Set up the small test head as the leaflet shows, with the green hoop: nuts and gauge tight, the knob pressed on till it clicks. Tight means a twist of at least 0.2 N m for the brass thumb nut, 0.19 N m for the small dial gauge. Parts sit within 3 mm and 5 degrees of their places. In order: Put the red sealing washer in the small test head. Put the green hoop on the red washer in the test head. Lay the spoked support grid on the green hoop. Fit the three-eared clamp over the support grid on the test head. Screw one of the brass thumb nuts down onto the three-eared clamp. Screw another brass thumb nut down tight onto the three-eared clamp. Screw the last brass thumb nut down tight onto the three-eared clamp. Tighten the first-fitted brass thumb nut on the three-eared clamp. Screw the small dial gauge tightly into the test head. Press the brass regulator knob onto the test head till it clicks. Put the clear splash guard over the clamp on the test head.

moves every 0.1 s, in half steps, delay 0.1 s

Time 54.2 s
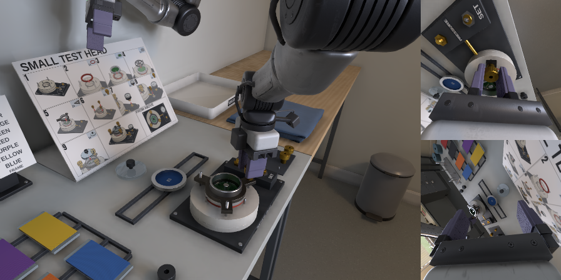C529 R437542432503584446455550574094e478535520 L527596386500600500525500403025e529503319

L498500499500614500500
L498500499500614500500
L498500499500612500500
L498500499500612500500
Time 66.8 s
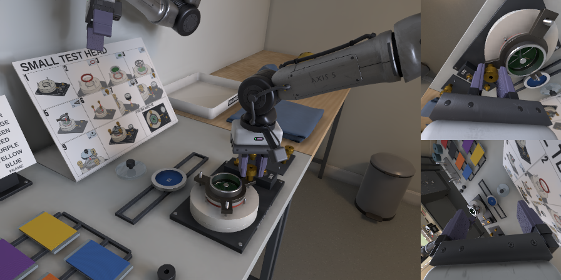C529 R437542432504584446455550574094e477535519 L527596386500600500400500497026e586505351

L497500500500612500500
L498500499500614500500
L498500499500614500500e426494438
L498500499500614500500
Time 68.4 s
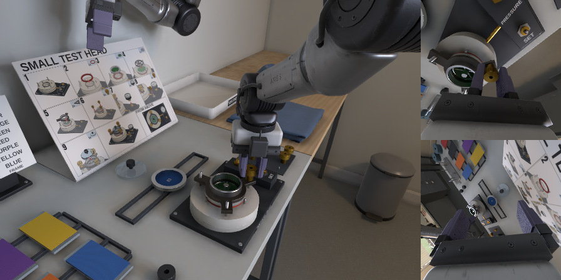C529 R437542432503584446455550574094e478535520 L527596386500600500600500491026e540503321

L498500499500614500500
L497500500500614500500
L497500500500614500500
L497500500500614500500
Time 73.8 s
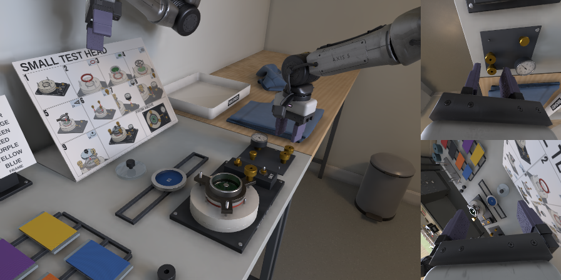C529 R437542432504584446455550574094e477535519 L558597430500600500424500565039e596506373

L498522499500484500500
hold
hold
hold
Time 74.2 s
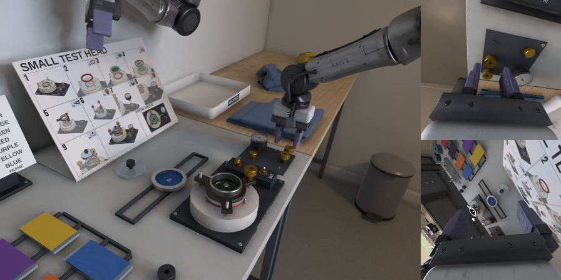C529 R437542432503584446455550574094e478535520 L558601431500600500413500550039e597506378

L500518500
L502536501
L500544500
L500542500
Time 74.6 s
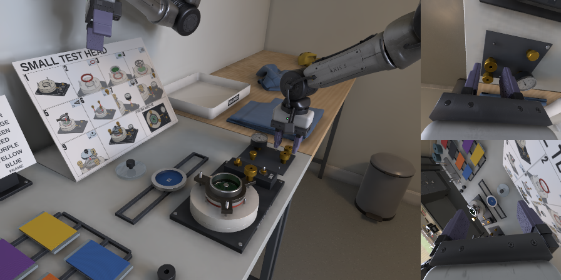C529 R437542432503584446455550574094e478535520 L559606431500600500414500550039e596508379

L500534500
L500522500
L500510500
hold
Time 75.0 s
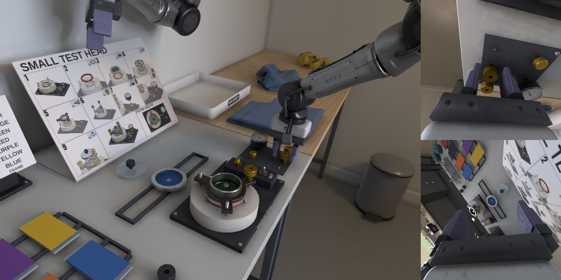C529 R437542432503584446455550574094e478535520 L558612431500600500414500550039e593511381

hold
L500498500500500500476
hold
hold
hold
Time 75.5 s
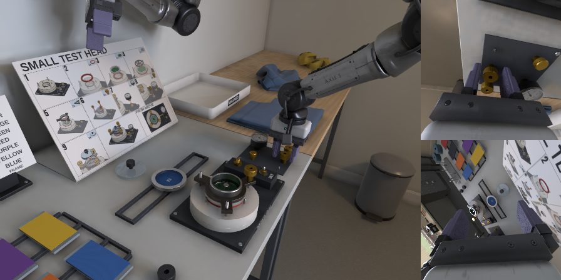C529 R437542432503584446455550574094e478535520 L558612431500600500414500550039e593511381

hold
hold
hold
hold
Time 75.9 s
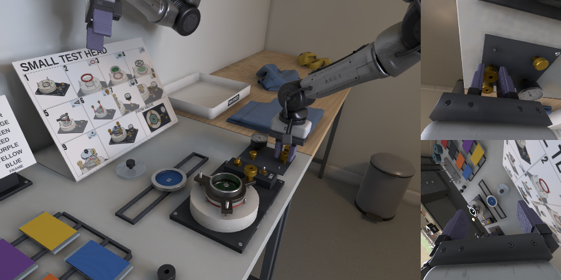C529 R437542432503584446455550574094e478535520 L558612431500600500414500550026e593511381

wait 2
L500472500500498500500e509488489
L496442495500494500500e520472480
L484422472500484500500e527460468
L466420449499476502500e525458458
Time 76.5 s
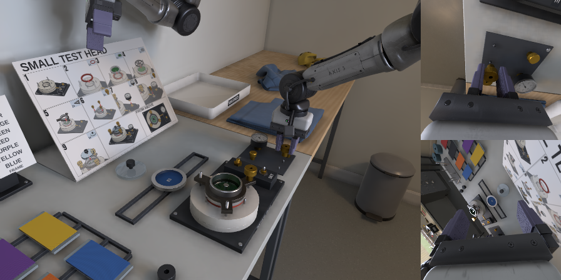C529 R437542432503584446455550574094e478535520 L558604430500600500412500547026e595508379

L452430428499472502500e513464450
L445444417500472500500e501472446
L440458411500470500500e491482443
L438466407500470500500e484486442
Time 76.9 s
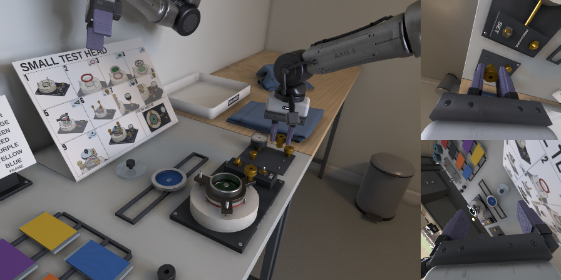C529 R437542432503584446455550574094e477535520 L548591415500600500404500529026e598501369

L436474406500472500500e481490443
L438478404500472500500e477492445
L436484403499472502500e473496446
L436486403499472502500e470496447
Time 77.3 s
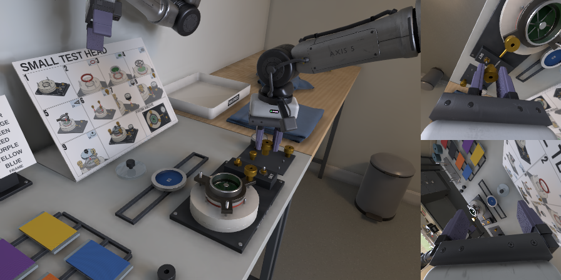C529 R437542432503584446455550574094e478535520 L535585395500600501400500508026e594499357

L435490404500472500500e465500450
L435494404498470499500e464502455
L436500406498472499500e463504459
L440506411499474502500e464506465
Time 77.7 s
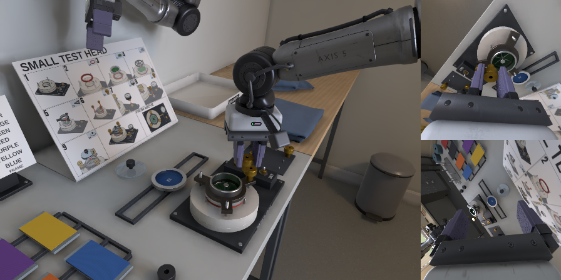C529 R437542432503584446455550574094e477535519 L521584375500600500401500487026e588498346

L459522435499480502500
L479532469
L493526492500496500500
hold
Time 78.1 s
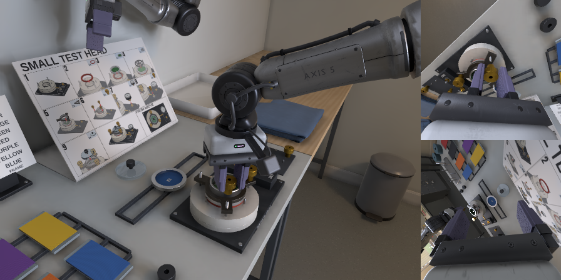C529 R437542432503584446455550574094e478535520 L514588363500600500403500476026e582501342

hold
hold
L502512501
L502524501
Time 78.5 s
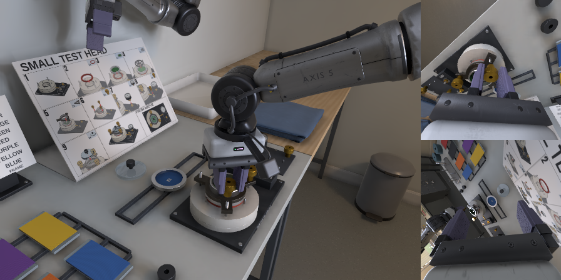C529 R437542432503584446455550574094e478535520 L513589363500600500403500475026e581502342

L502524501
L500516500
L501512498
L500510500
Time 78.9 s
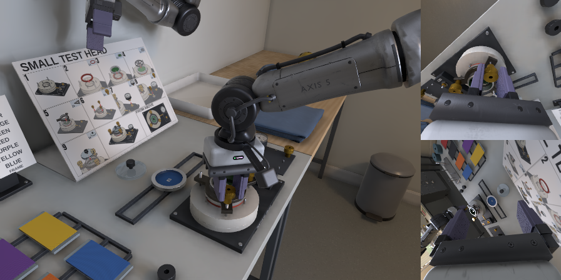C529 R437542432503584446455550574094e478535520 L514593363500600500403500475026e581504344

L499510502
L500508500
hold
L499502502
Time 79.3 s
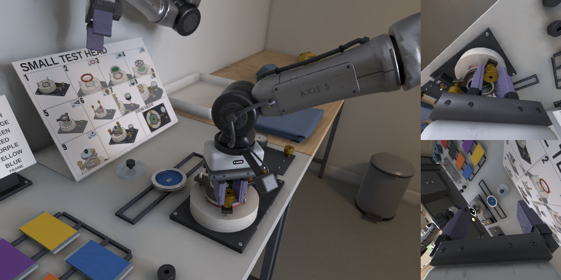C529 R437542432503584446455550574094e478535520 L514595363500600500403500475026e580505345

hold
hold
L499502502500548500500
L499502502500598500500e445470417
L499502502500620500500
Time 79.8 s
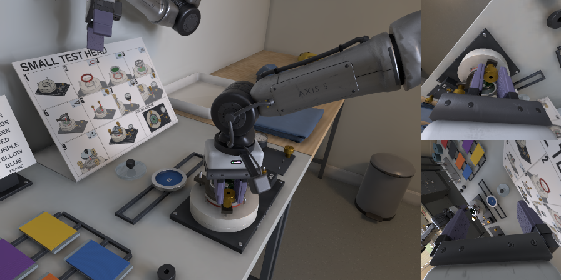C529 R437542432504584446455550574094e478535520 L514595363500600500400500497026e579504342

L499502502500622500500
L500502500500622500500
L500502500500620500500
L500502500500620500500
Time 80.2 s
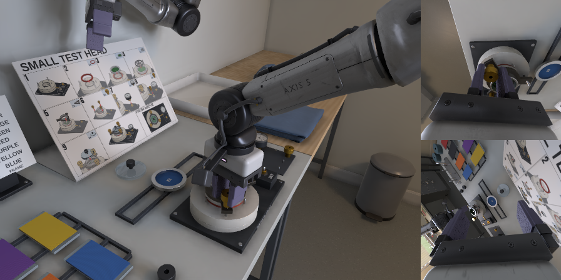C529 R437542432503584446455550574094e477535519 L514595363500600500434500575026e564497325

L500502500500620500500
L500502500500620500500
L498502499500620500500
L498502499500620500500
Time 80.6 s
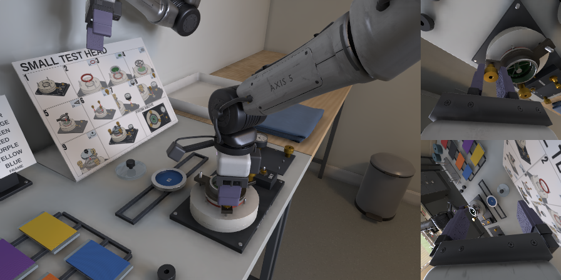C529 R437542432503584446455550574094e477535519 L514595363500600500515500599026e552493317

L498502499500620500500
L498502499499620502500
L498502499499620502500
L498502499500620500500
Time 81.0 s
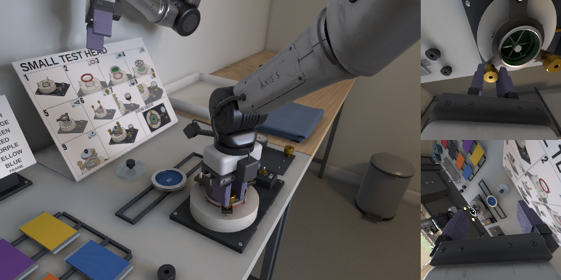C529 R437542432503584446455550574094e477535519 L514595363500600500585500553026e544491314

L497502498499622502500
L497502498499620502500
L497502498499620502500
L497502498499620502500
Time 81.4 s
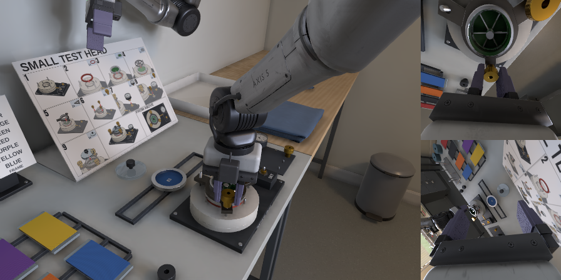C529 R437542432503584446455550574094e477535519 L514595363500600500595500469026e538490312

L496502499499622502500
L496502499499620502500
L497502500499620502500
L497502500500620500500
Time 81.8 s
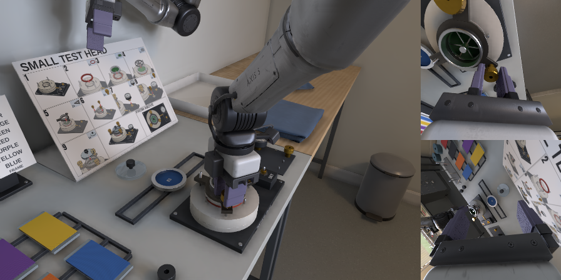C529 R437542432503584446455550574094e477535519 L514595363500600500547500412026e532489311

L497502500500620500500
L497502500502620501500
L497502500502620501500
L499502502500622500500
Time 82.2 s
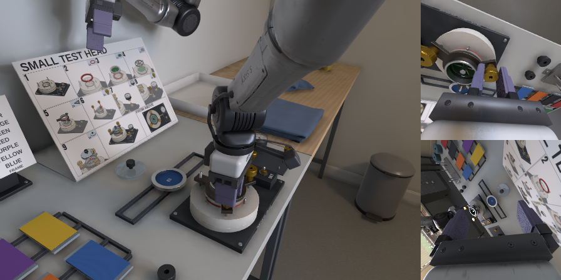C529 R437542432503584446455550574094e477535519 L514595363500600500453500412026e527488310

L499502502500616500500
L499502502500590500500
L499500502500564500500e477498500
L499502502502550501500e458496503
